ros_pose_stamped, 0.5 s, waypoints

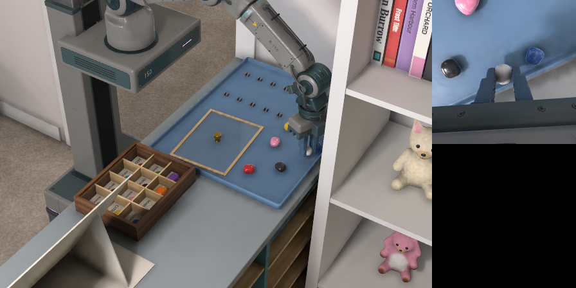R 718 -91 39, 1 1 -100, 40 92 1, 23. Base. Camera 1302 -1418 1291, -42 63 -65, 84 55 0
pose: {position: {x: 0.7178, y: -0.0911, z: 0.0391}, orientation: {x: 0.202, y: 0.979, z: 0.004, w: 0.002}}
gripper: {position: 0.0228}
base: {forward: 0.0000, left: 0.0000, turn_left: 0.000}

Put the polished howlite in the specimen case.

pose: {position: {x: 0.6645, y: -0.1765, z: 0.0907}, orientation: {x: 0.330, y: 0.944, z: 0.004, w: 0.003}}
gripper: {position: 0.0196}
